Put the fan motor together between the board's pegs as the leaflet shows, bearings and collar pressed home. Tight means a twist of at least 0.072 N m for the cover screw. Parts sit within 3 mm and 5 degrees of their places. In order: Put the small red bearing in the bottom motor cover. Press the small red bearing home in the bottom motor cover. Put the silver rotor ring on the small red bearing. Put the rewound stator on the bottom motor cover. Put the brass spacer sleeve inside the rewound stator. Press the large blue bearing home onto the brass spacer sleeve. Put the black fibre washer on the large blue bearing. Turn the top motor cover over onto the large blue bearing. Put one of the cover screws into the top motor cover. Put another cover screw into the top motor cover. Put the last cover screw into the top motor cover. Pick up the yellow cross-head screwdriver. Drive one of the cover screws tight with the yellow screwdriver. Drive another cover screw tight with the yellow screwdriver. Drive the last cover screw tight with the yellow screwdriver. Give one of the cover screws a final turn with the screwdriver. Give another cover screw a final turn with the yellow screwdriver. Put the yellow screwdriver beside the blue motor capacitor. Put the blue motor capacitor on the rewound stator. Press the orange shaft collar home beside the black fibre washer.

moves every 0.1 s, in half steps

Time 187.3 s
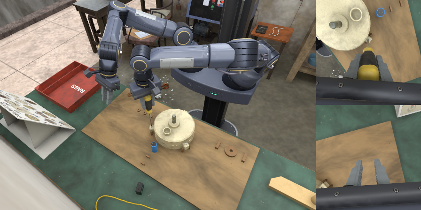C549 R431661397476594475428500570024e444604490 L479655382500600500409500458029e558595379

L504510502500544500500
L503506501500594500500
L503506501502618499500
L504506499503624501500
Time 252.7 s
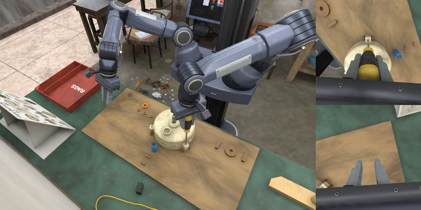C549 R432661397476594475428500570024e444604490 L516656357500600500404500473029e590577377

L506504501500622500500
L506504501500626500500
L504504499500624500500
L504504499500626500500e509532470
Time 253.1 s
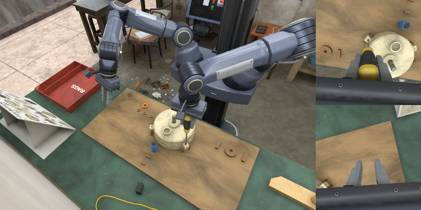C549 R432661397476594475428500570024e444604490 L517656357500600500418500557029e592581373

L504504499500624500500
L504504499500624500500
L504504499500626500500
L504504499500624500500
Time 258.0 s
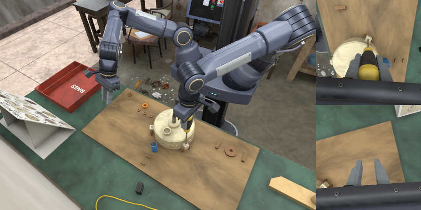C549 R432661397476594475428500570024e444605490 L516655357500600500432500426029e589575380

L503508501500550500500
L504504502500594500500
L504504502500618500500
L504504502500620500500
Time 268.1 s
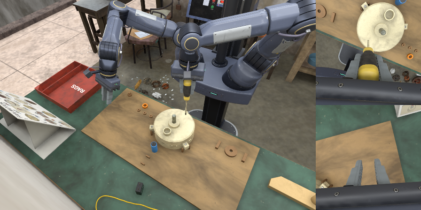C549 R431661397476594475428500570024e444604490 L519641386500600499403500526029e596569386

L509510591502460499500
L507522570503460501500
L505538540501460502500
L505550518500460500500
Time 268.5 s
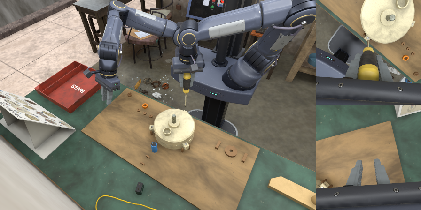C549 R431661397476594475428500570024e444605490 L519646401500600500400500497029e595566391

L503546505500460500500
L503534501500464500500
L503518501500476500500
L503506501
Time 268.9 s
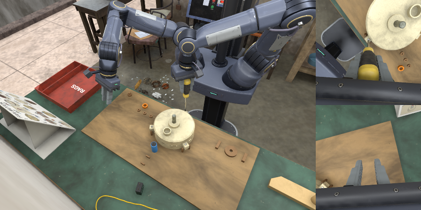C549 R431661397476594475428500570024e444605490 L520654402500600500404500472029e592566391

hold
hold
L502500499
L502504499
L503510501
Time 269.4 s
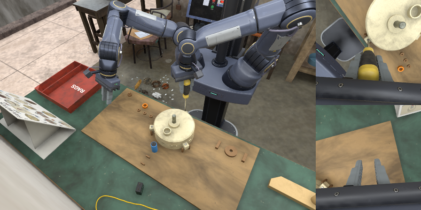C549 R431661397476594475428500570024e444604490 L519655401500600500404500472029e591567390

L503512501500508500500
L503508501500548500500
L503504501501592502500
L506504501501618502500
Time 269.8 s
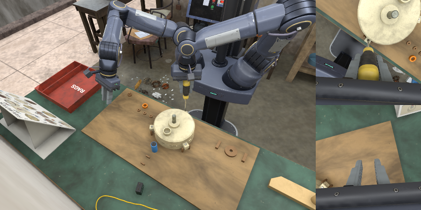C549 R432661397476594475428500570024e444604490 L520656402500600500401500515029e591568388

L506504501501620502500
L506504501500622500500
L503504501500624500500
L504504499500624500500
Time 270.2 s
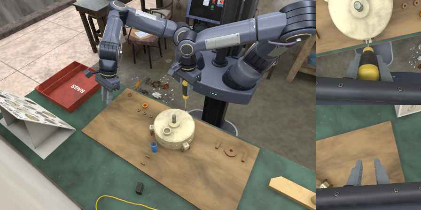C549 R431661397476594475428500570024e444605490 L520656402500600500448500585029e592573382

L504504499500624500500
L504504499501622502500
L504504499500622500500e497540461
L504504499500608500500
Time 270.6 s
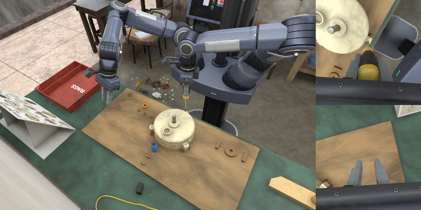C549 R431661397476594475428500570024e444605490 L520656402500600500530500595029e592579375

L503504498500594500500
L503504498500582500500
L502504499500576500500
L503504501500574500500
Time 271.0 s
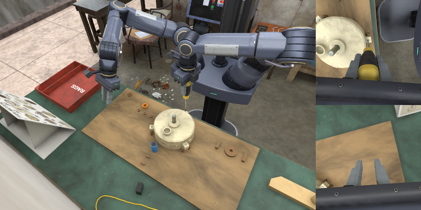C549 R432661397476594475428500570024e444605490 L520656401500600500573500568029e591584370

L503504501500574500500
L504504499500574500500
L503504498500574500500e493534476
L502504499500576500500
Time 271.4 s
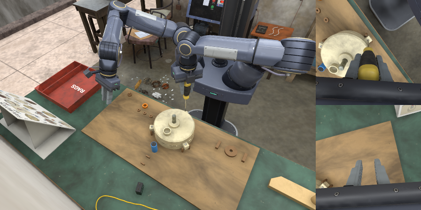C549 R431661397476594475428500570024e444605490 L520656401500600500599500516029e590590366

L502504499500574500500
L503504501500574500500
L503504501500574500500
L503504501500574500500
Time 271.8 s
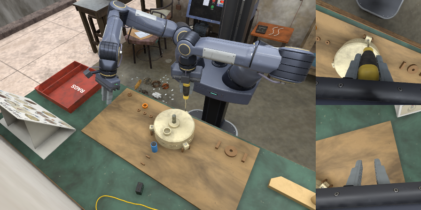C549 R432661397476594475428500570024e444605490 L520656401500600500593500464029e588595363

L502504499500576500500
L502504499500576500500
L503504501500576500500e492534484
L503504501500574500500
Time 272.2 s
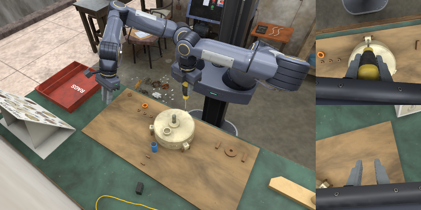C549 R431661397476594475428500570024e444605490 L520656401500600500563500422029e586600361

L503504501500574500500
L503504501500576500500
L503504501500570500500
L503504501500546500500
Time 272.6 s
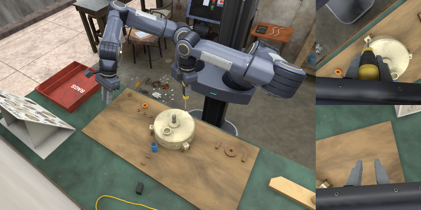C549 R432661397476594475428500570024e444605490 L520656401500600500518500402029e585605359

hold
hold
hold
L503502501498492501500e501506497
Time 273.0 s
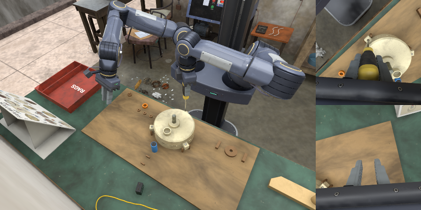C549 R432661397476594475428500570024e444605490 L520656401500600500515500401029e584606359

L503500501498486501500
L503494501500488500500
L503488501
hold
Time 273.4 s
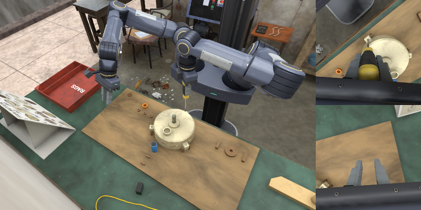C549 R431661397476594475428500570024e444605490 L520655401500600500522500402029e585605359

hold
L503498501
hold
L503496501500492500500
L503482501500454500500
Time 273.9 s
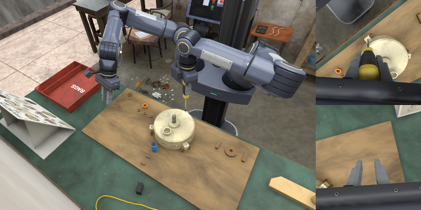C549 R431661397476594475428500570024e444605490 L520654401501600500527500404029e585605359

L503468501498412501500
L499458498498390501500
L495456496501384502500e512448525
L488456493501384502500e506454527
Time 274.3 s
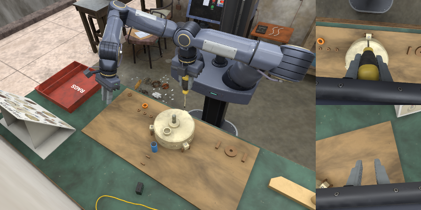C549 R431661397476594475428500570024e444604490 L519646400500600500587500451029e588594364

L482460491500386500500
L464474483500386500500
L447488476500386500500
L438496470498386501500
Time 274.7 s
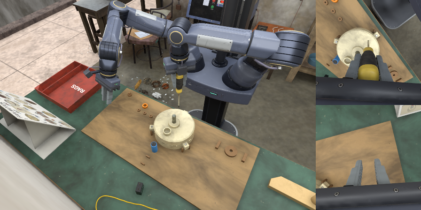C549 R432661397476594475428500570024e444605490 L510641396501600500595499530029e585586370

L435498469498384501500
L436498471498384501500
L439498471499386503500
L439498471499384503500
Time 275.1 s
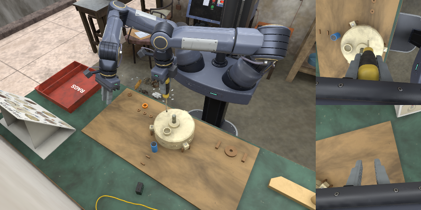C549 R431661397476594475428500570024e444604490 L498641391500600500551500586029e575585376

L439500471498384501500e443512522
L441504475498384501500
L448508477498384501500
L459512479500386500500
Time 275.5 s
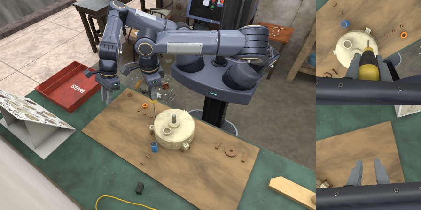C549 R431661397476594475428500570024e444604490 L484642385500600500461500592029e564587381

L467516484500386500500
L480526489498384501500
L492532496498384501500
L499532498498386501500
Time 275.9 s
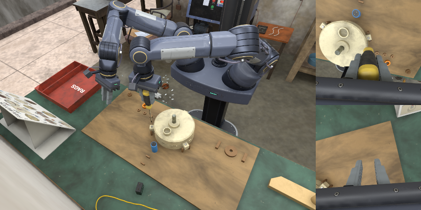C549 R431661397476594475428500570024e444604490 L480647383500600500410500543029e559588384

L500530500500384500500
L500526500500384500500
L503520501501392502500
L503510501501430502500
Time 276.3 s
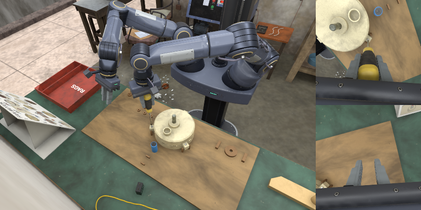C549 R431661397476594475428500570024e444604490 L479654382500600500409500458029e558587386

L504502499500472500500
hold
hold
L504502499500500500500
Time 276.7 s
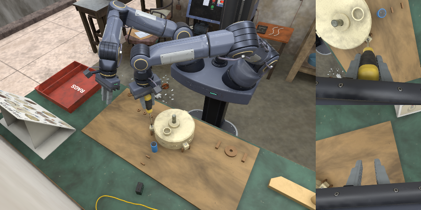C549 R431661397476594475428500570024e444604490 L479654382500600500411500453029e558587386

L504506499
L504510499
L503510501500508500500
L503508501500548500500
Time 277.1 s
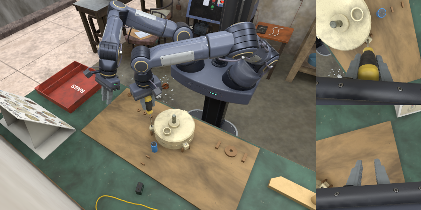C549 R431661397476594475428500570024e444604490 L479655382500600500411500455029e557587386

L504506502500592500500
L504504502500618500500
L506504501500622500500
L506504501500622500500
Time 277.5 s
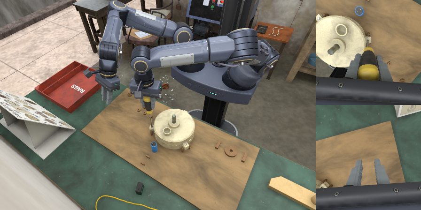C549 R431661397476594475428500570024e444604490 L480656382500600500404500527029e558590383

L504506499500624500500
L504506499500622500500
L504506499500624500500
L504506499500622500500
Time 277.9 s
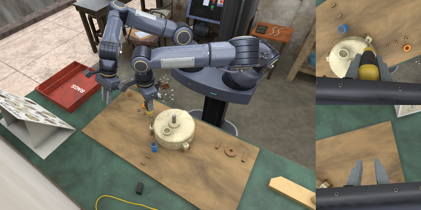C549 R431661397476594475428500570024e444604490 L480656382500600500469500595029e558594379

L504504499500620500500
L504504499500606500500
L504504499500592500500
L504504499500582500500
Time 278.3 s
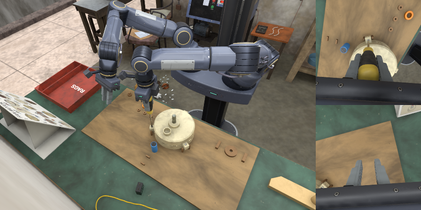C549 R431661397476594475428500570024e444604490 L480656382500600500540500591029e559597376

L504504499500574500500
L504504499500574500500
L503504501499574498500
L502506499499574498500
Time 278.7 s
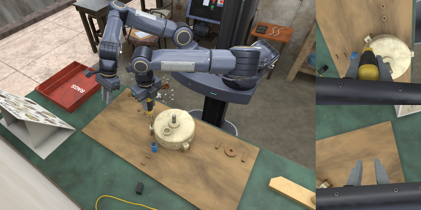C549 R431661397476594475428500570024e444604490 L480656382499600500577501564029e559599375

L502506499500574500500
L503506498500576500500
L504506499500574500500
L503506501500574500500
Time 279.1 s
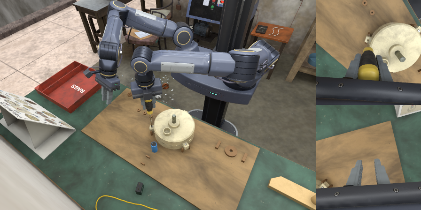C549 R431661397476594475428500570024e444604490 L480656382500600500599500511029e558601374

L503506501500574500500
L503506501499576498500
L503506501500574500500
L503506501500556500500
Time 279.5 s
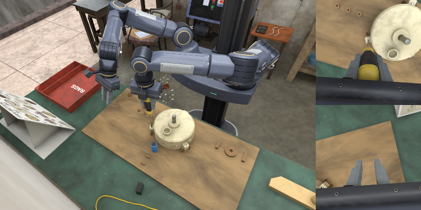C549 R431661397476594475428500570024e444604490 L480656382500600500592500461029e558603373

L503506501500538500500
L503506501500530500500
L503506501500528500500
L503506501500528500500
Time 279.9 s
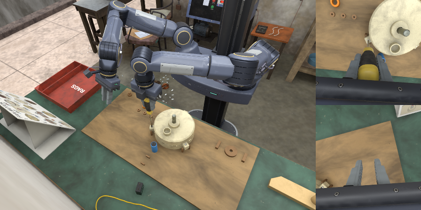C549 R431661397476594475428500570024e444604490 L480656382500600500583500444029e558604373

L503506501500528500500
L503498501500496500500
hold
hold
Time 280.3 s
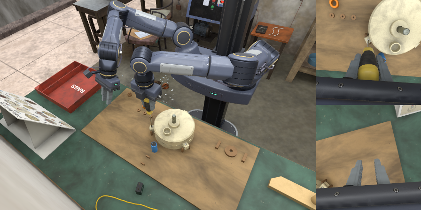C549 R431661397476594475428500570024e444604490 L480656382500600500582500443029e558604373

hold
hold
L504500499500506500500
L504500499500510500500
L504494499
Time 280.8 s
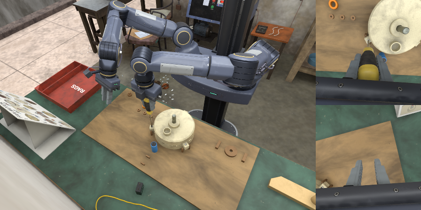C549 R431661397476594475428500570024e444604490 L480656382500600500580501440029e558604373

L504490499
L504490499
L503494501
hold
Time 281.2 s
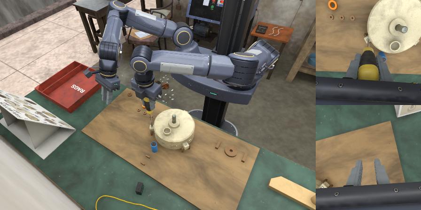C549 R431661397476594475428500570024e444604490 L480655381500600500580500440029e558604373

hold
L504478502
L504460502500492500500
L503458501500466500500
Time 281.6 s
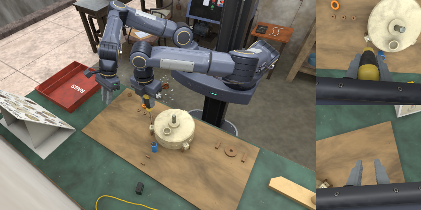C549 R431661397476594475428500570024e444604490 L480650382500600500582500443029e557602374

L502466499500438500500
L503472498500422500500
L502472499498416501500
L503472501498412501500
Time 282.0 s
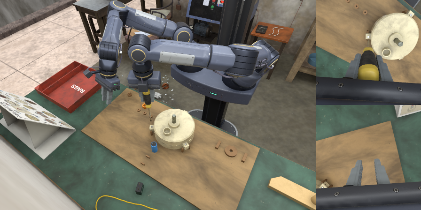C549 R431661397476594475428500570024e444604490 L480645381500600500599500488029e557598377

L503470501500412500500
L503470498501412502500
R504496499499502498503 L503472498501414502500
R518490495500510490500 L503474498500412500500
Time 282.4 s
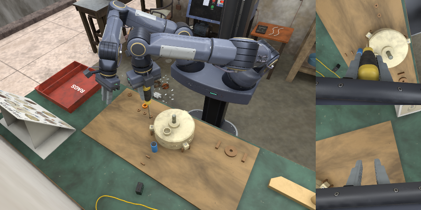C549 R432661397476594475428500570024e444604490 L480639381500600500587500549029e557595379

R534482489503520479500 L505474497500412500500
R551472480503532469500 L507474495500412500500
R562466474505540461500 L508476494500412500500
R567462471505544458500 L508480494500412500500
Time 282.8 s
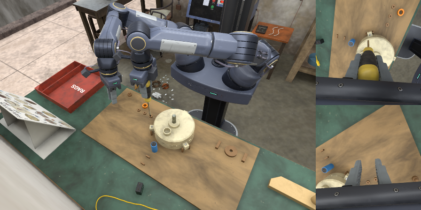C549 R442655392495598481450514585027e445603483 L480634380500600500534500594029e557591382

R566462472505544458500 L512482492503414501500
R567462471504542456500 L519478485519422506500
R569460470503544454500e501512463 L529476478536428517500
R568460468504544456500e501514466 L538482467546432524500
